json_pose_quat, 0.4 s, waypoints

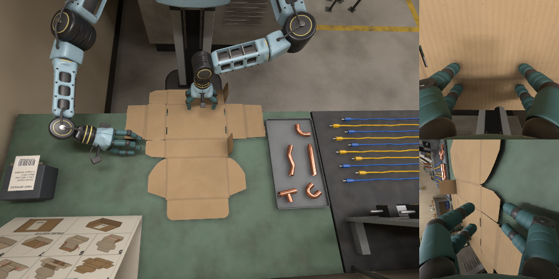R 603 -226 57, 9 81 -57, 8 -58 -81, 40, tips 19 -28 131, 19 28 131, -19 28 131, -19 -28 131. L 414 25 15, 8 0 -100, -1 -100 0, 84, tips 19 50 131, 19 -50 131, -19 -50 131, -19 51 131. Base. Camera 829 -11 795, -31 8 -95, 5 100 6
{"right": {"position": [0.603, -0.226, 0.057], "rotation": [0.458, -0.887, -0.015, -0.058], "gripper": 0.040, "thumb": [0.019, -0.028, 0.131], "index": [0.019, 0.028, 0.131], "middle": [-0.019, 0.028, 0.131], "ring": [-0.019, -0.028, 0.131]}, "left": {"position": [0.414, 0.025, 0.015], "rotation": [0.001, -0.999, 0.005, -0.040], "gripper": 0.084, "thumb": [0.019, 0.050, 0.131], "index": [0.019, -0.050, 0.131], "middle": [-0.019, -0.050, 0.131], "ring": [-0.019, 0.051, 0.131]}, "base": [0.000, 0.000, 0.000]}

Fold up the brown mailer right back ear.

{"right": {"position": [0.603, -0.203, 0.037], "rotation": [0.439, -0.897, -0.018, -0.044]}, "left": {"position": [0.413, 0.024, 0.010], "rotation": [0.003, -0.995, 0.005, -0.096], "index": [0.019, -0.051, 0.131], "middle": [-0.019, -0.051, 0.131]}}
